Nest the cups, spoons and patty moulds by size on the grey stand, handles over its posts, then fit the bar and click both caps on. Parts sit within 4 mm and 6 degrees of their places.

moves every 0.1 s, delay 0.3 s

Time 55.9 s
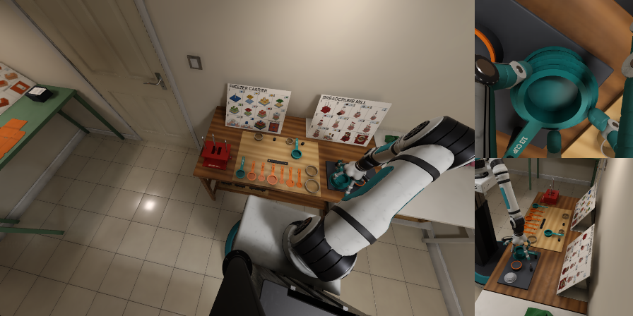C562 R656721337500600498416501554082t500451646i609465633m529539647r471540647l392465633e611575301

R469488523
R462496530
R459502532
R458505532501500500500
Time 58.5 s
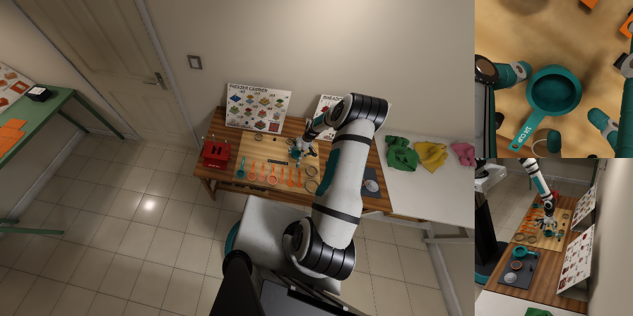C562 R599724384500600500416501555082t500451646i609465633m529539647r471540647l392465634e578580327

R501510499501499501500
R501511499
R501509499
R500508499
R500507499
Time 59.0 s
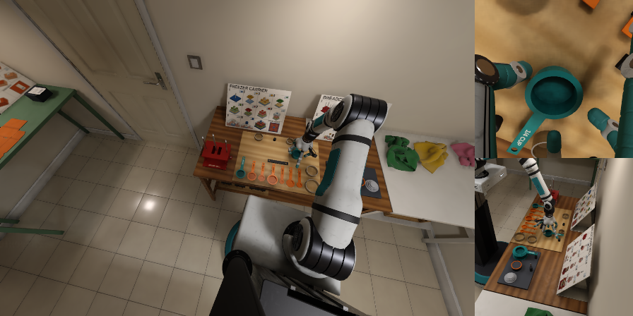C562 R599727384500600500416499554082t500451646i609465633m529539647r471540647l392465634e579581327

R500505500
R500504499
hold
hold
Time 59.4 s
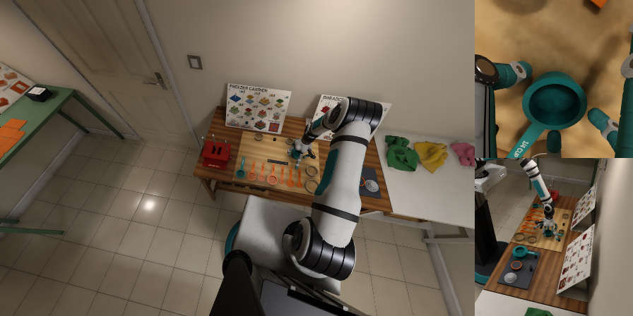C562 R599731384500600500416499554082t500451646i609465633m529539647r471540647l392465634e580584328

R501499499
hold
Rt500501500i504498496m499499500r501498500l495498495
Rt500505500m497496500r503495500
Rt500508500m495493500r505493500
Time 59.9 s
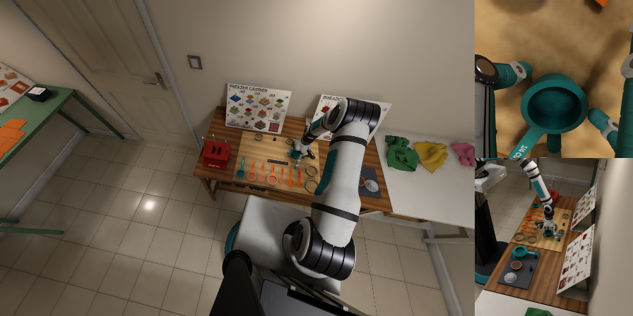C562 R599732384500600500416499554082t500451646i609465633m529539647r471540647l392465634e580585329

Rt500510500m493491500r506491500l496499496
Rt500511500m493491500r507491500
Rt500505500m498497500r503496500
Rt500503499i502500498m498498499r502497499l498499498
Rt500504498i498501501m497496498r503496498l501500501
